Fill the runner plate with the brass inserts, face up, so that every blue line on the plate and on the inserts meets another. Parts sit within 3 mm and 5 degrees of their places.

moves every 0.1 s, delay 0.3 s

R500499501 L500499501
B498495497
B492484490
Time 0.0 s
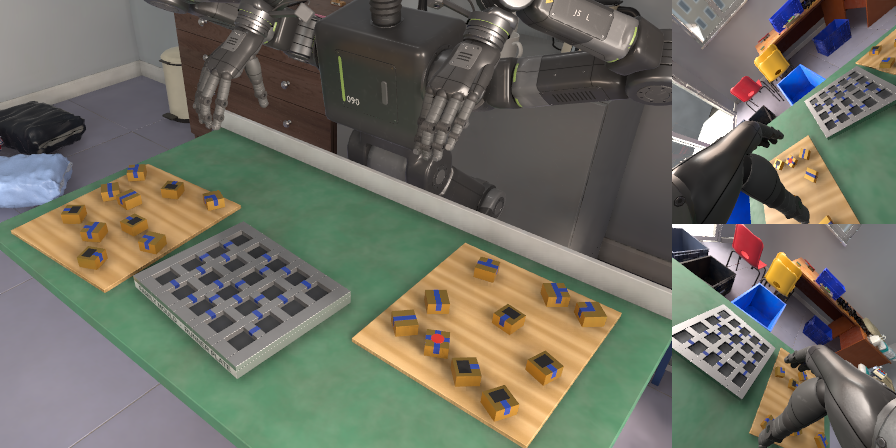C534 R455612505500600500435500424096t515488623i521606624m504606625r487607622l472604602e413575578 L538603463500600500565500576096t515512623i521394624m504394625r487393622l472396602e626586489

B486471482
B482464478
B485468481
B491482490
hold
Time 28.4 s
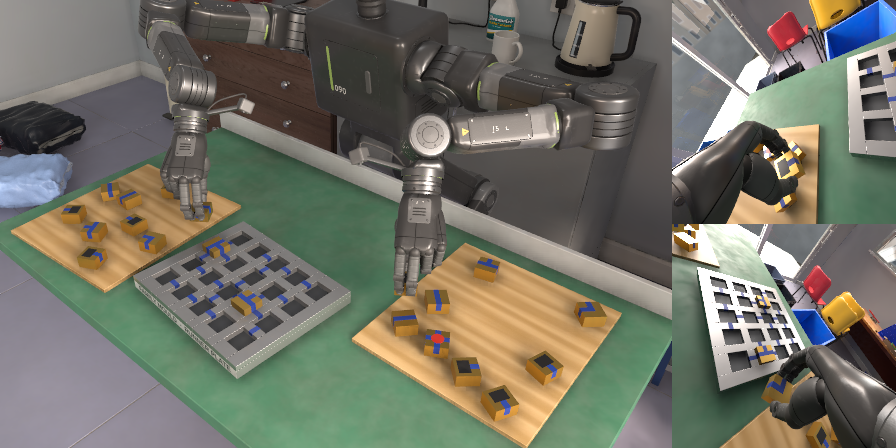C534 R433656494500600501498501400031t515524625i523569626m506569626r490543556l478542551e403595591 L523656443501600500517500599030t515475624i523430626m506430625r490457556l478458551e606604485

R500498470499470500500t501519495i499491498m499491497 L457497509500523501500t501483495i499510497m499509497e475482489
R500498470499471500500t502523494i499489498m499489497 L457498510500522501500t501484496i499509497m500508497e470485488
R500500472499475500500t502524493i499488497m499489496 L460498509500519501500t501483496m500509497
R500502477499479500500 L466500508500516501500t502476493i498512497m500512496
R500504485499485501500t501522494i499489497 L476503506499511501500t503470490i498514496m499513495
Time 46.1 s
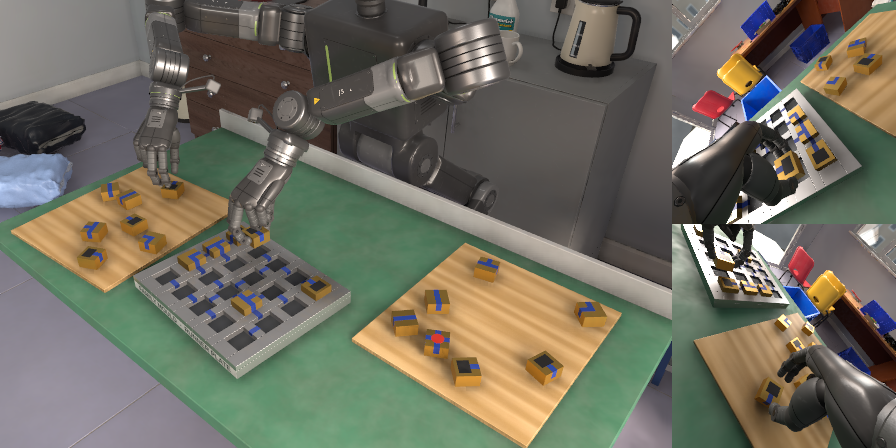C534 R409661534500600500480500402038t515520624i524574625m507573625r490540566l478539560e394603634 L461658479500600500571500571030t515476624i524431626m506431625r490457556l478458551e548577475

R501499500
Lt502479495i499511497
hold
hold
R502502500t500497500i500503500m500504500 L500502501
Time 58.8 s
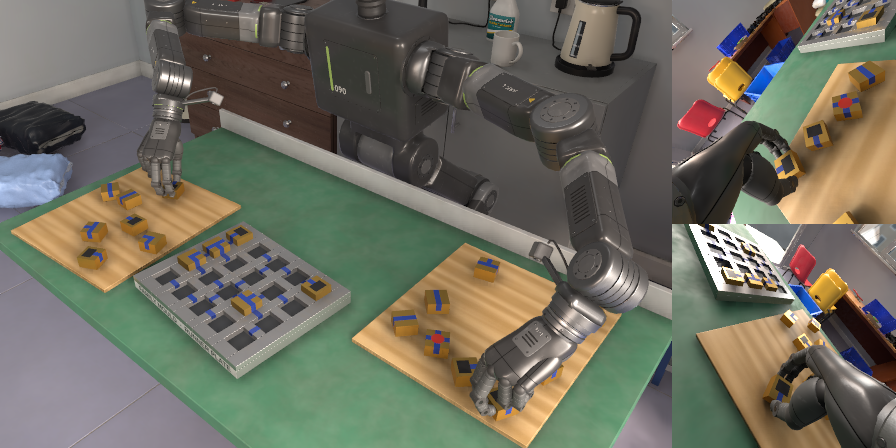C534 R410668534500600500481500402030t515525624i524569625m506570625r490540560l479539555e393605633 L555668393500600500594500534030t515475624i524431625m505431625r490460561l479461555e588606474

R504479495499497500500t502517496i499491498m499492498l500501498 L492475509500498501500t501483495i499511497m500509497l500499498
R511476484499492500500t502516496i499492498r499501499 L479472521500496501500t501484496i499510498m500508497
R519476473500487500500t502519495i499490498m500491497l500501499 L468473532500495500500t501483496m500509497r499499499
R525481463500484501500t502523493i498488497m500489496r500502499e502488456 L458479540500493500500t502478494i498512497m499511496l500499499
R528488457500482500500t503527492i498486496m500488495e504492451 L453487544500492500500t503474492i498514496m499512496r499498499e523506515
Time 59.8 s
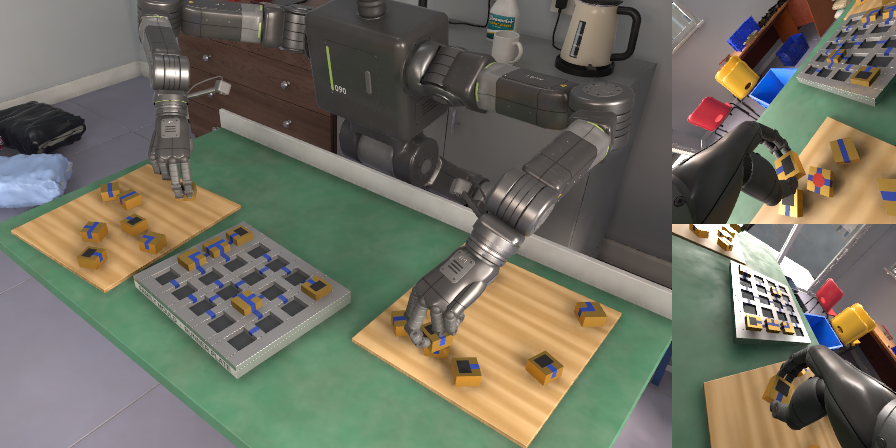C534 R424656512500600501513501401031t515524624i523569625m506569625r490543556l478542551e395600612 L531655415501600500588499548030t515476624i524431625m506431625r490458556l478459551e603604483

R531498454499478500500t502525493i498487497m500489496e525514446 L449498548500491500500t502476493i498513497m499511496
R531498453499479500500t502523493i498488497e531515446 L448498549500491500500t502478494i499512497m499510496
R530498455499481500500m500490496e537514446 L450497548500491501500t502479494i499511497
R528499458499483500500t502521494i499489497m500490497e541512450 L453497545501492501500t502480495m500509497
R524500464499486500500m500491497e542510456 L459498539501493501500
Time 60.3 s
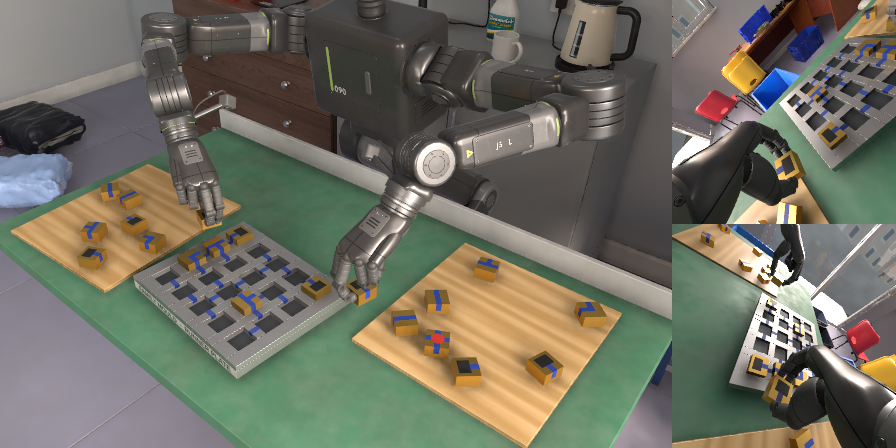C534 R440656488500600501550501413031t515524624i524569625m506569625r490543556l478542551e404605585 L504654439501600499579500561030t515476624i524431626m506431625r490457556l478458551e599598481

R517503476499490500500t502520494e533508470 L471499528501495500500
R510505487499494500500 L482500519500497500500i498510498
R503503496t502520495 L492499509
Rt502522494m499490496
Rt502525493i498488497m499488496
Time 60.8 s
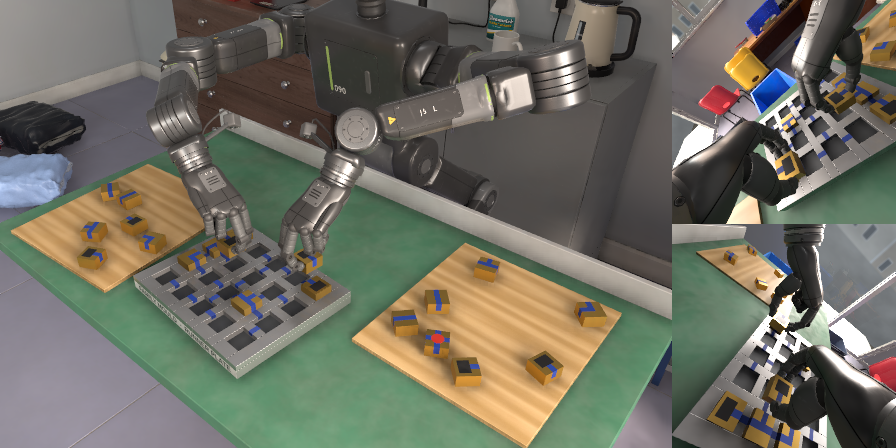C534 R452657470501600500570500428031t515524624i524569625m507570625r490543556l478542551e423611563 L485655457500600500571500570031t515477624i524431625m506431625r490457556l478458551e579584475

Lt502481495i499510497m500508497
Ri498487497 Lt502482495
Lt502483496
R500498502 Lt502481495
R500498503t503523493i499488497m499489496 Lt502477494i499512497m499510496
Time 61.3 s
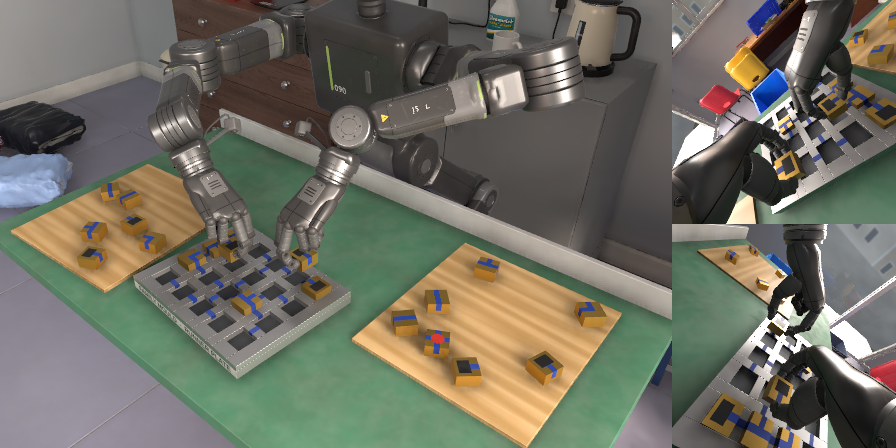C534 R452658469500600500571500429031t515524624i523569625m507569625r490543556l478542551e425612561 L483655458500600500571500570031t515477624i523431626m506431625r490457556l478458551e577583475

Lt502475493i499513497m499511496
Rt502522494m500490496
Rt502521494i499489497
Lt502476493
Lt502478494i498512497m500510497
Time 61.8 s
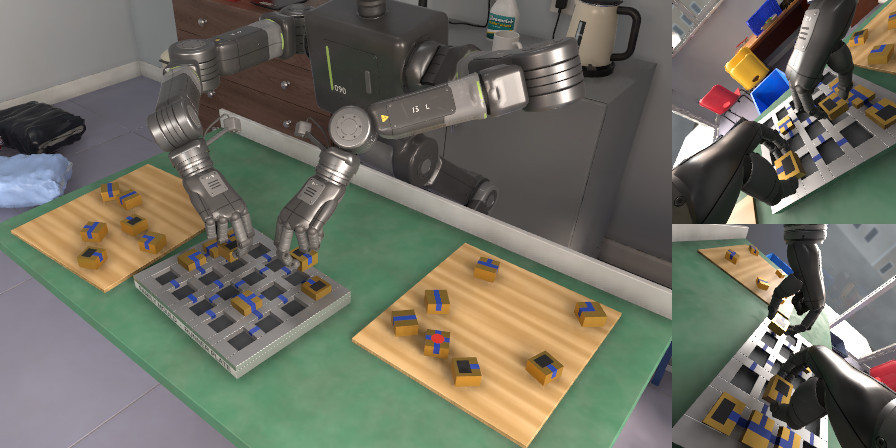C534 R452658469500600500570500429031t515524624i524569626m506570625r490543556l478542551e424612561 L483655458500600500571500570030t515477624i524431626m506431625r490457556l478458551e577583475

R500500501
R500504501 Lt502479494i499511497m500509497
R501507501
R501506501 Lt502479495
R500505501
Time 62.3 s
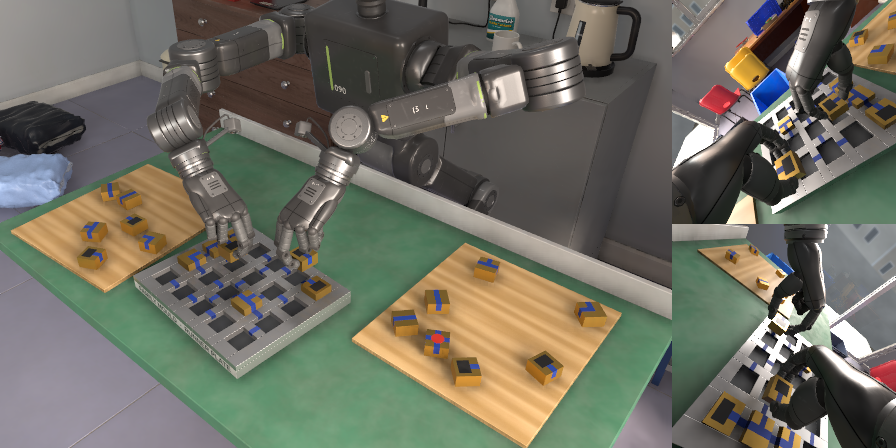C534 R452659469500600500570500429031t515524624i524569626m507569625r490543556l478542551e424612561 L483655458500600500571500570030t515477624i523431626m506431625r490457556l478458551e577583475

R500505501 Lt502480495
R500506502 Li498510497
R500506502 Lt501481495m500508497
R500505502t503523494i498489497
Li499510498
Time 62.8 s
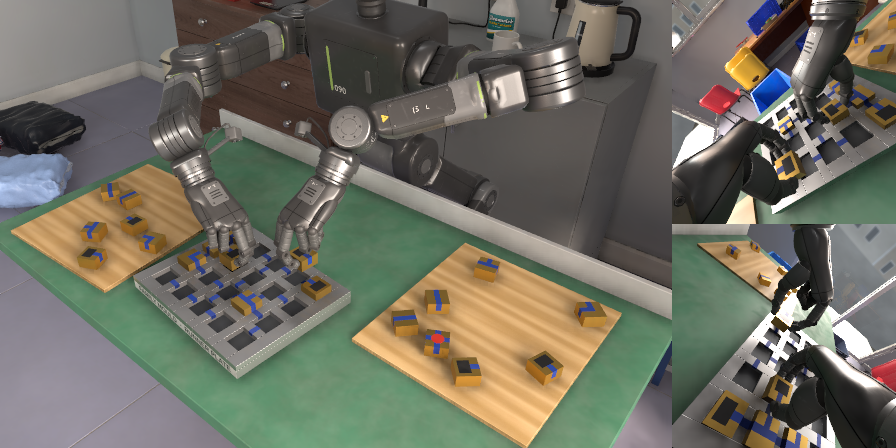C534 R452663469500600500570500429031t515524624i524569626m507569625r490543556l478542551e425614561 L483655458500600500571500570031t515477625i524431626m506431625r490457556l478458551e577583475

Lt502479495m499509497
Lt502478494i499511497
Lt502479494
R500499502t502517496i499492498m499493498 Lt502481495i499510497
Rt500505499i500498499m500498499
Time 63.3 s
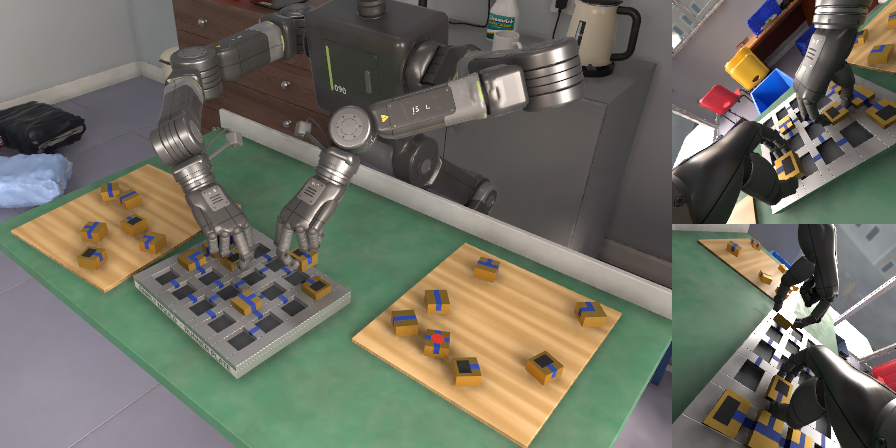C534 R452665469500600500570500429031t515524624i523569625m507569625r490543556l478542551e425616561 L483655458500600500571500570031t515477624i524431626m506431625r490457556l478458551e577583475

Rt500499500i500501500m500501500
R500499501t500498500i500501500m500501500 Lt502479494i499511497
Rt500498500i500501500m500501500
Rt500498500i500502500m500502500
Rt500498500
Rt500497500 Lt502478494m500510496
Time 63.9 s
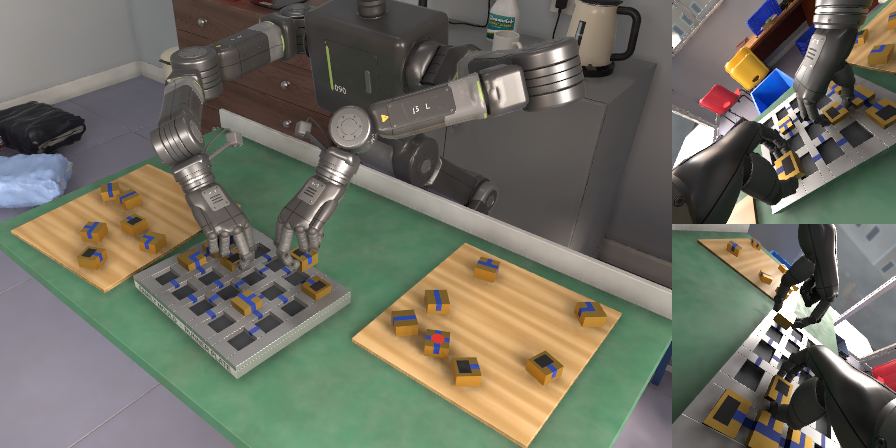C534 R452665469500600500570500429034t515522624i523571626m507571625r490543556l478542551e425616561 L483655458500600500571500570031t515477624i524431625m506431625r490457556l478458551e577583475

hold
R500498502t500497500
R501498501
Rt500497500 L498498504
R500495501 L495498506
R500487502 L490498510
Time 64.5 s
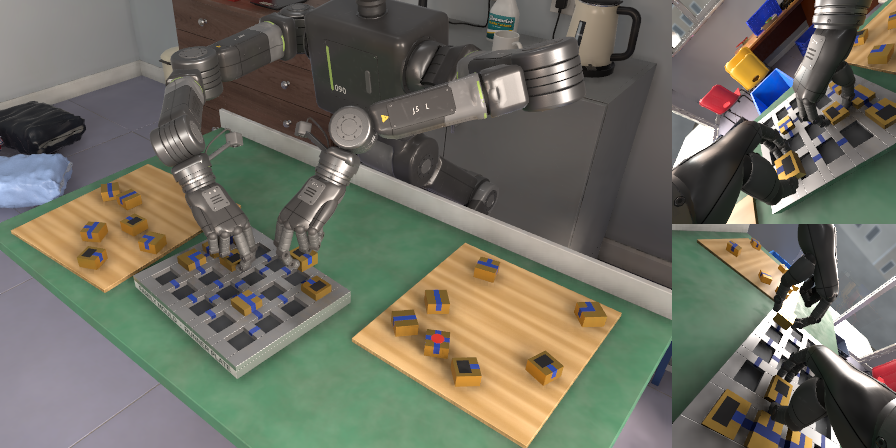C534 R452665468500600500570500429038t515521624i523573626m507573625r490543556l478542551e425616561 L483655458500600500571500570030t515477624i524431625m506431625r490457556l478458551e577583475

R495478504500503500500 L487498513
R478471510500509500500t500501500r500498502l500499502 L485497516
R459471517500515500500t500502500r500499504l500499503e473479524 L485497516
R445478522500519500500r500498507l501498506 L485498516
R439487525500521500500r500499506l500499504 L485498515
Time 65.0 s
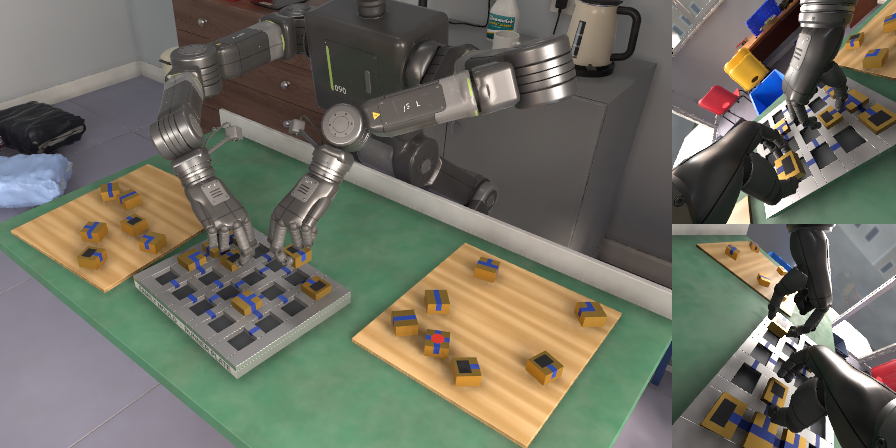C534 R452661469500600500570500428040t515518624i524573626m507573625r490543556l478542551e425613561 L480655461500600500571500570030t515477624i524431625m506431625r490457556l478458551e573581475

R437494525500522500500r500499503 L485498515
R437497525500523500500m499500500r500500502l500500502e476493534 L485498515
R436498525500523500500r500500502e480493532 L485499515
R436499525500523500500e483495529 L485498515
R437501525500522500500r500500502l501500501e486499526 L485499515
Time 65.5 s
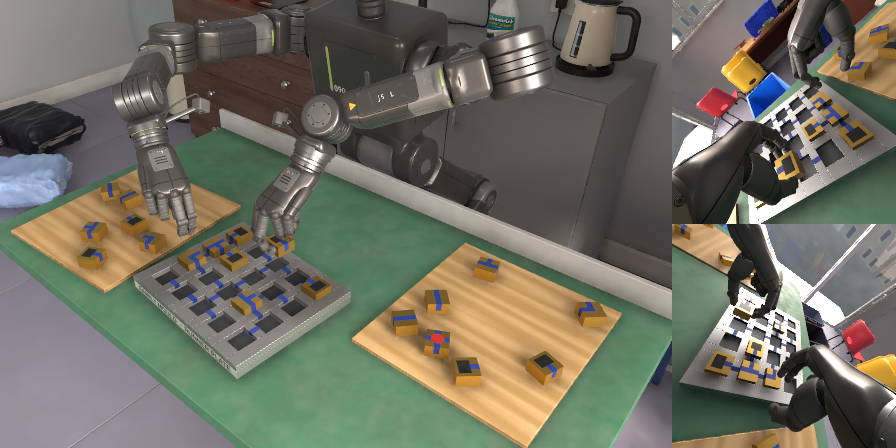C534 R426652478500600500543500410039t515520624i524573626m507573625r490541563l478540556e409607577 L472655468500600500571500570030t515477624i524431625m506431625r490457556l478458551e563578475

R438505525500521500500l501500501e489500522 L485501515
R444510522500519501500 L486502513
R454517519500516501500l500499501 L489503512
R473520512500511500500 L495505507
R488517506500506500500 L498504503e495506498
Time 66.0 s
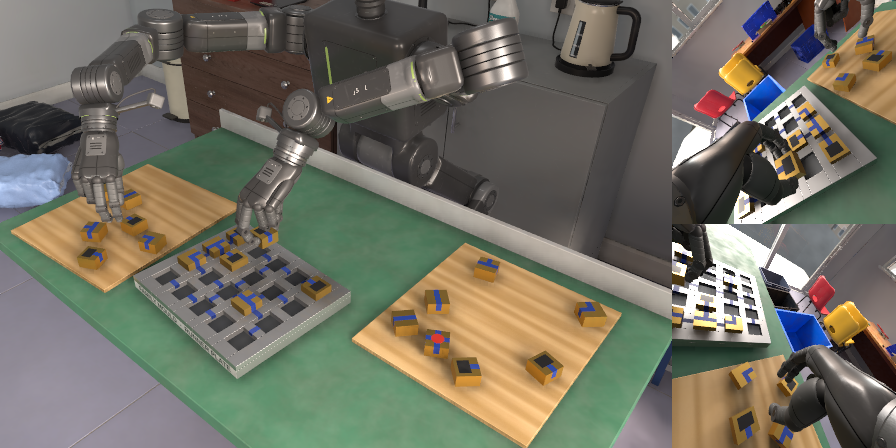C534 R394653490501600500506500400039t515520624i523573626m506573625r490541565l479540558e401604592 L464656475500600500571500570030t515477624i524431625m506431625r490457556l478458551e553576475

R498510501
hold
hold
hold
hold
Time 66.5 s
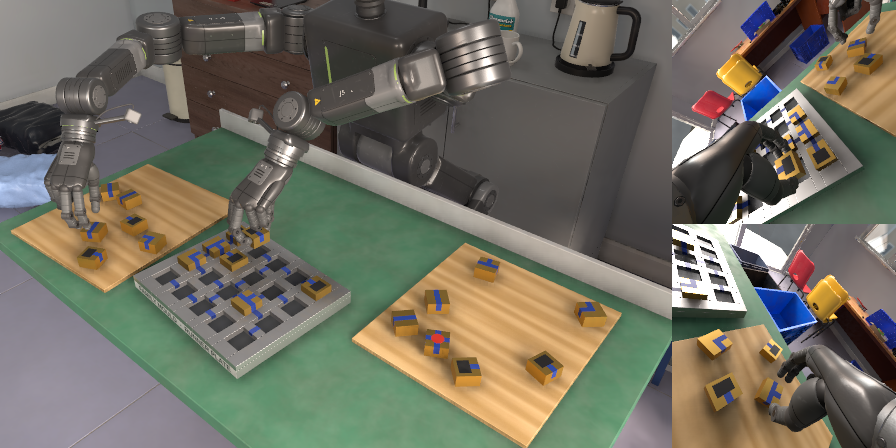C534 R380661495500600500488500401039t515520624i523573626m506573625r490541566l478539559e399608596 L461658478500600500571500570030t515477624i524431625m506431625r490457556l478458551e549577475

hold
hold
R502499500 L501499500
hold
hold
L501498501
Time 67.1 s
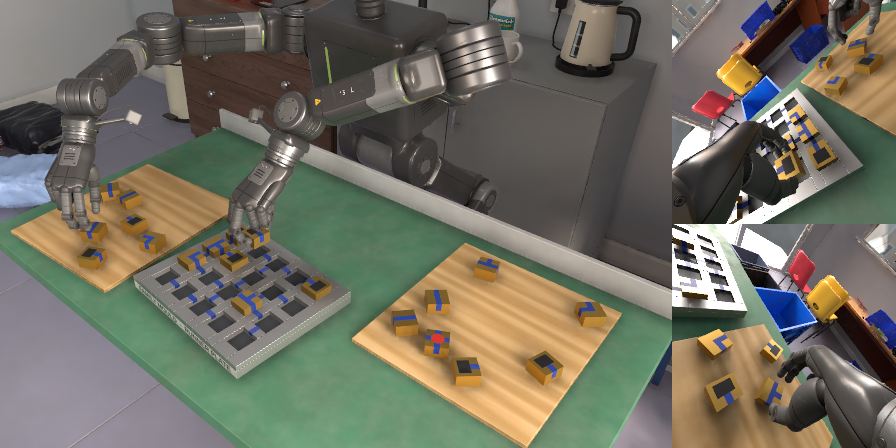C534 R380661495500600500488500401039t515520624i523573626m506573625r490541566l478539559e399608595 L461658478500600500571500570030t515477624i524431625m506431625r490457556l478458551e549577475

Lt503478494i498512497
Ri500501500m500501500
R501501502t500497500i500504500m500504500 L501500501
R501505502500501500500 L501505500500499500500
R501508502 L501508500t502477493
R500510501 L500508501
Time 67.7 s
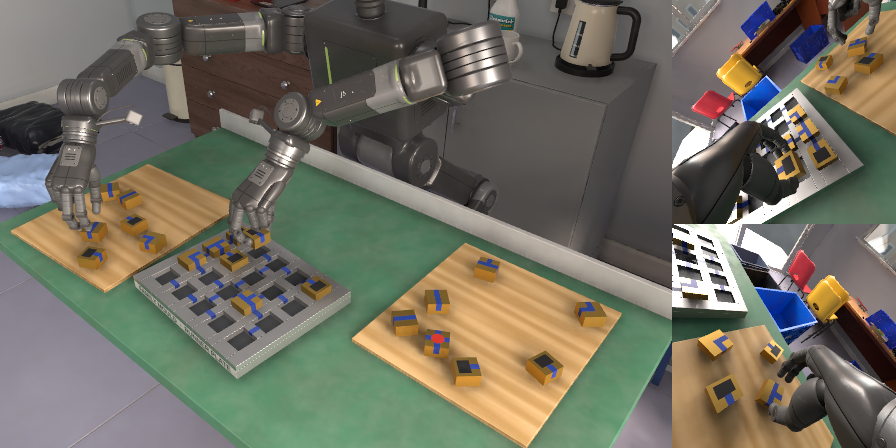C534 R380661495500600500488500401039t515520624i524573626m506573625r490541566l478539559e399608595 L461658478500600500571500570030t516477624i524431625m506431625r490457556l478458551e549577475

R500509501 L500506501
R501508501 L500505501m500511496
R501505501 L501505501
R501503501 L501506501
R501501501 L501505501
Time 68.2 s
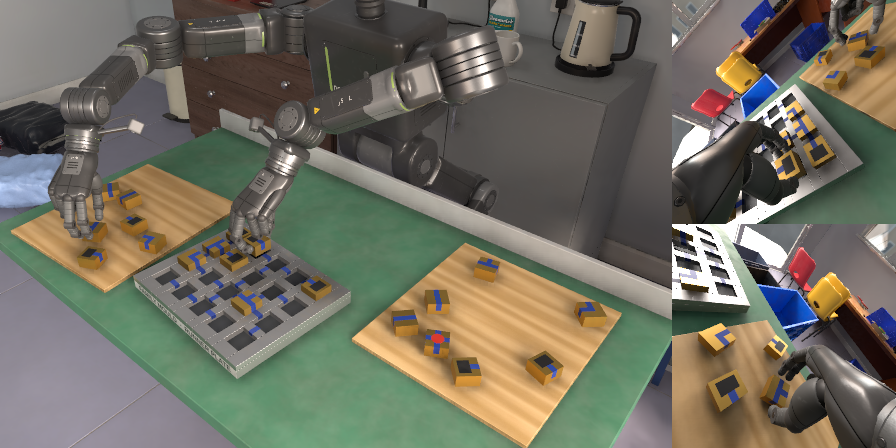C534 R380666495500600500487500401045t515517624i524577626m506577625r490541566l478539559e399610595 L461663478500600500570500571030t516476624i524431625m506431625r490457556l478458551e547579474

R501500501
Lt502475493i498513497
hold
L501502501
Rt500504500i500496500m500496500 L501503501t502482496i499509498m499507498
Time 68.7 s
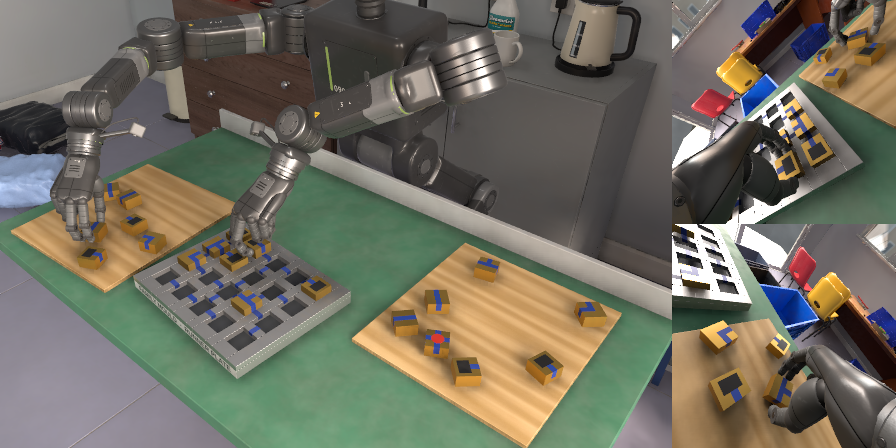C534 R381668495500600500487500401045t515517624i524577626m506577625r490541566l478539559e399611595 L461664478500600499570501571030t516477624i524431625m507432625r490457556l478458551e547580474

Rt500505500i500495500m500495500 Lt500495499i500503499m500502499
Rt500505500i500495500m500495500 Lt500501500i500499500m500499500
R500499500t500504500i500494500m500495500 Lt500501500i500498500m500498500
Rt500504500i500499500m500499500 Lt500501500i500497500m500497501
Lt500501500i500497500m500496501
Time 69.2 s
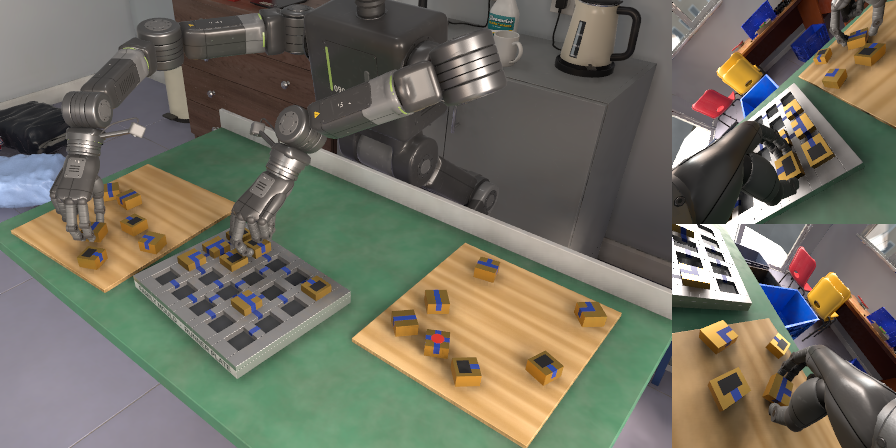C534 R381668495500600500487500401038t515521624i524573626m506573625r490541566l478539559e399612595 L461664478499600499570501571032t515478625i524431626m506432624r490457556l478458551e547580474

R501499501t501508499i500495499m500495499 Li500497500m500495501
Rt502522494i499486497m500487496r500500498l501501498 Lt500501499m501495501
Rt504535486i498479494m500480492r500500497 Lm501494501
Rt504538484i497479493m499481492l501501497
Ri497479493m499480492r500500497 Lm501493502
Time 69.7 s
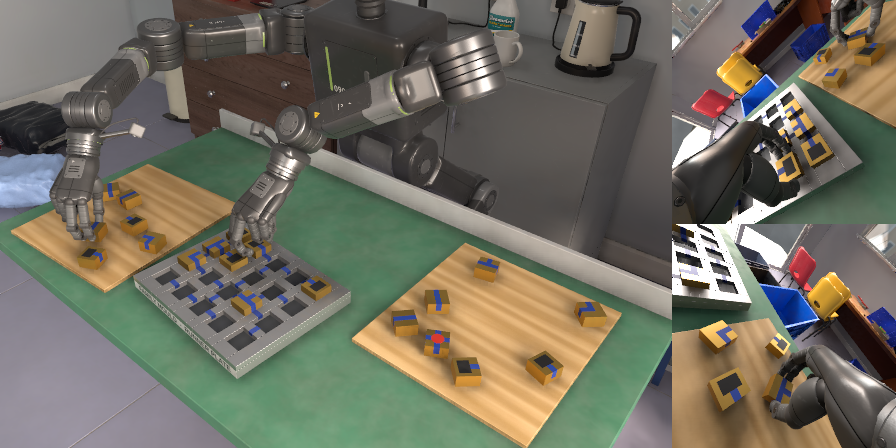C534 R381668495500600500487500401033t515524624i524571626m506571626r490541566l478539559e399612595 L461664478499600499570501571037t515481625i524427626m506431624r490457556l478458551e547581474

Rt504535486i497480494m499481493r500500497l500500498 Lm501493502
Rt504532488i498481495m500483494l500500498 Lm500492502
Rt503528491i499484496m499485495r500500497l500500498 L500501500
Rt502522493i499487497m499488496l500501498 L500499500m500491502
Rt501516496i499490498m499491497r500501497l500501498 L500490500
R500496501t501512497i499492498m500493498l500501498e501495499 L505480498501501500500m501491502
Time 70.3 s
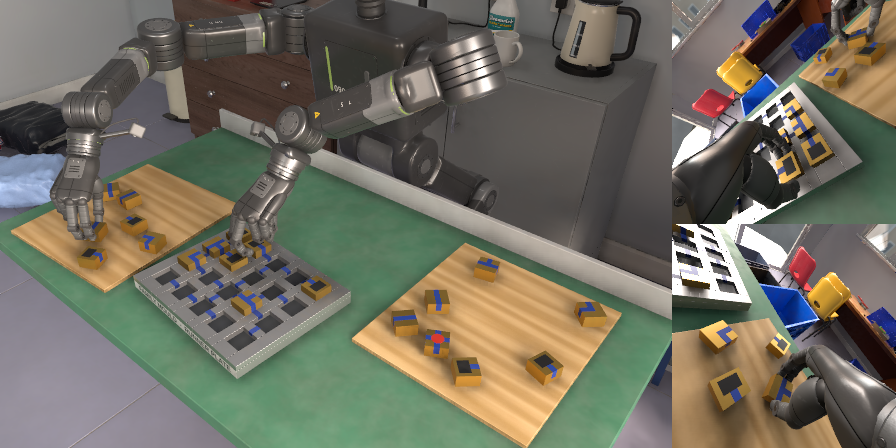C534 R381668495500600500487500401030t515525624i523570626m507570625r490541561l479540555e399612595 L461664478499600499570501571038t515481624i524427626m507430624r490457556l478458551e547581474

R500490501t501510498i499493498m500494498r500501498l500501498 L522471494500504500500
R504483500500499500500t501513497i499492498m500493498r499501498 L541468490500506500500t500499501m500503500r500500503l501502502
R516476497500496500500t502518495i499490498m500491497 L557475485500508500500m499506500r500501504l501503503e576507503
R529473493500492501500t502524493i499488497m500489496r499501499 L564485482500508500500r500502507l500501504e582522506
R539478489500489501500t503526492i499487497m499488496 L567494481500509499500t500499500r500501504l500501503e583536511
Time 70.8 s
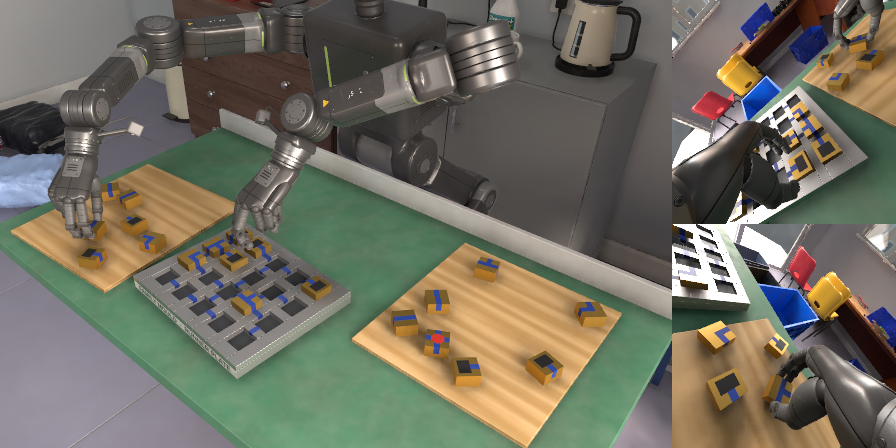C534 R380667495500600500487500401032t515523624i524569626m506570625r490542557l478541552e399610595 L464658477500600500572500569042t515481624i524427626m507421626r490457556l478458551e552577475

R544485487500488500500i498486496 L567497481500510499500r500499504l500500502
R546492487500487499500 L566499482501510499500r500500502l501500502
R546494488500487500500t502525493i498487497m500488496e507498485 L566499482500510499500r500500502l501500502
R546496488500487500500e508499485 L565500483500510499500
R545497488500486500500t502523493m500489496e509499482 L565500483500510499500r500501501l500500502e534582538
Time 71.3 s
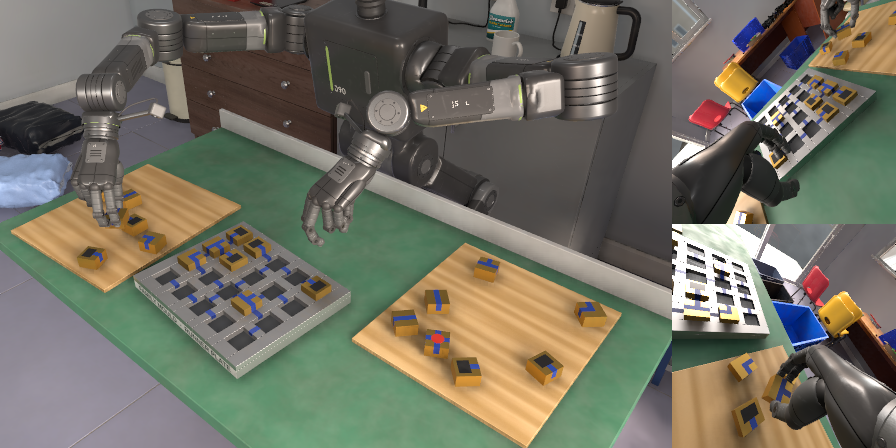C534 R397657490500600500503500400031t515524624i524569626m506569625r489542556l478542551e400606593 L498651467499600500582501557038t515480625i524427626m506427626r490458563l478461556e594590480

R545498487500486499500t502522494i499488497e511502481 L566500482500511499500r500501501e521568536
R545498488500486499500t502519495i499490497m500491497e512502480 L567499481500511498500l500500502
R545498488500486500500t502518495e513504480 L567499482500510498500r500500501
R546498488499485500500t501517496i499491498m500492498e515502477 L567499482500510499500
R547498488499485500500t501516496 L568499481501510499500
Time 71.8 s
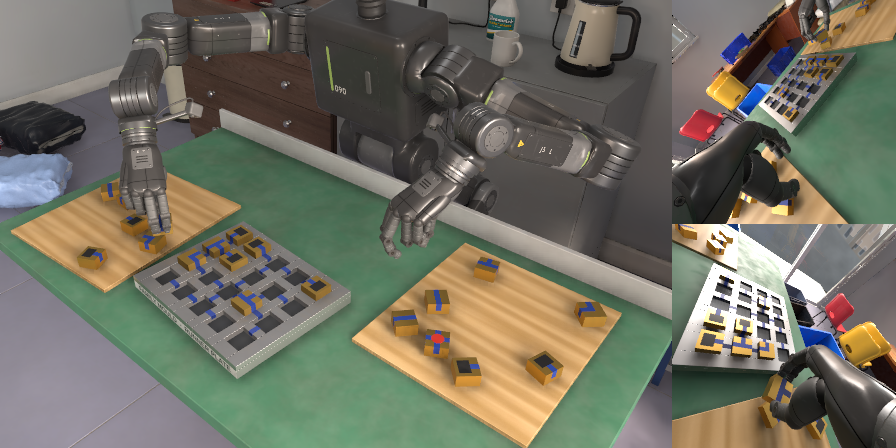C534 R420656483500600500527500404031t515524624i524569626m506569625r489542556l478542551e404605585 L531651458499600500591501541038t515480625i524427626m506427626r490460565l478461559e617630498

R546498488500486499500t502520495i499490498m499491497 L567498481500510498500
R546498487500487499500 L568498481500510498500
R545499487500487500500t502519495 L567499482500510498500
R546498488500487500500t502518496 L567501482501509499500e505486498
R545498489500488500500t501517496i498491498m500492497 L565504483500508499500e508479498
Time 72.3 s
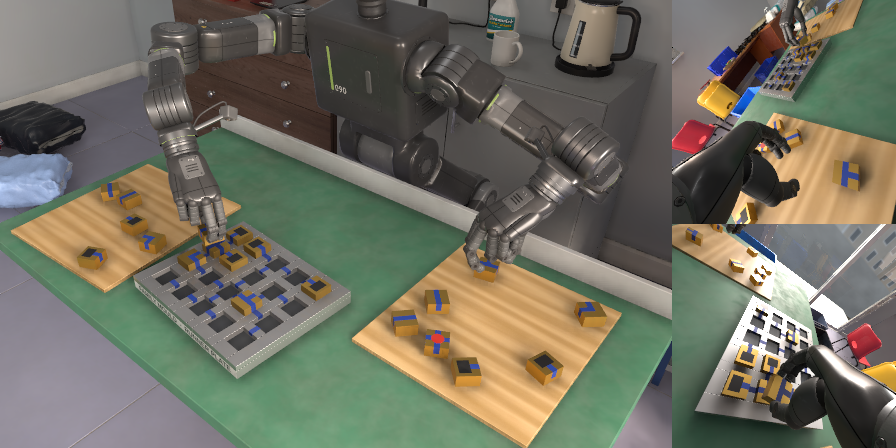C534 R441656478500600500548500413031t515524624i524569626m507570626r489542556l478542551e412607574 L561651449499600500597501526038t515480625i524427626m506427626r490459566l478461560e619644508

R542499489499489500500 L559511484500508499500e509475498
R536501491499491500500i499491498 L548517487500506498500e507479498
R525503494499494500500 L529519492500504498500
R513505497500497500500 L513516497
R504503500 L503508500499501499500
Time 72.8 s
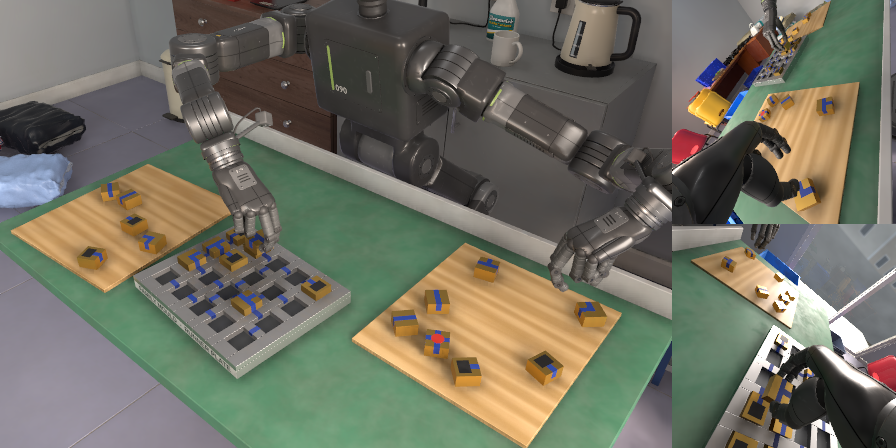C534 R464656471500600500566500425031t515523624i523569626m506569626r489542556l478542551e424609562 L593654440498600500599502510038t515480625i524427626m506427626r490459566l478461560e622638508

hold
hold
hold
hold
hold
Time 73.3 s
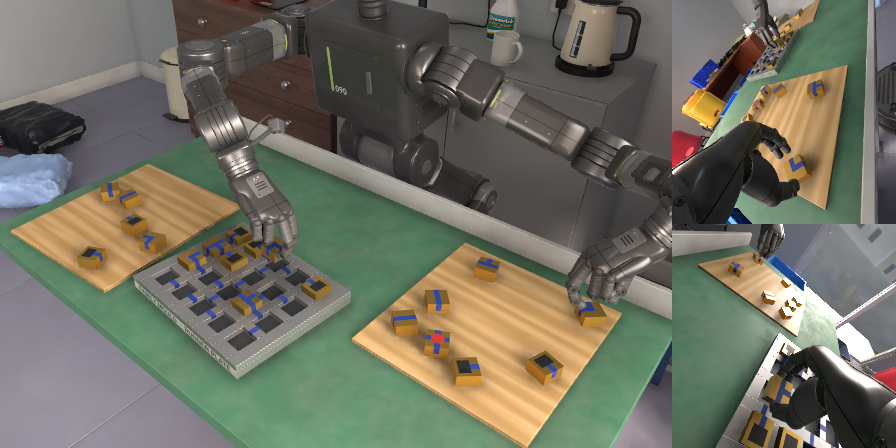C534 R471659469500600500570500429031t515523624i524569626m507569626r489542556l478542551e428611558 L601661438499600500600501506038t515480625i524427626m506427626r490459566l478461560e623636508

hold
R499497502 L500498502
hold
hold
L499498502
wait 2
R501501501 L500501501500501500500t500503500i500496500m500496500
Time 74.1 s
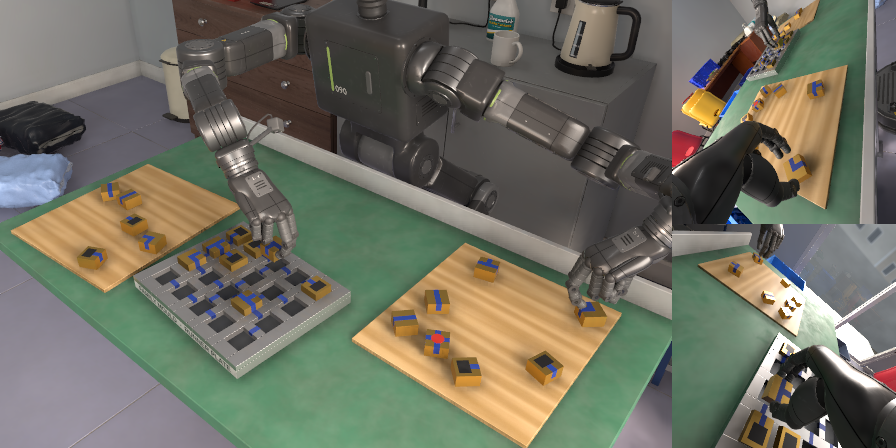C534 R471658469500600500570500429031t515523624i524569626m507569626r489542556l478542551e428611558 L601661438500600500600500506038t515480625i524427626m506427626r490459566l478461560e623636508

R501505500t502517496 L500505501
R501507500e504502498 L499508501500501500500i500497500
R500507500e503501499 L499509502
R500505501 L500509502
R499506502 L500508502
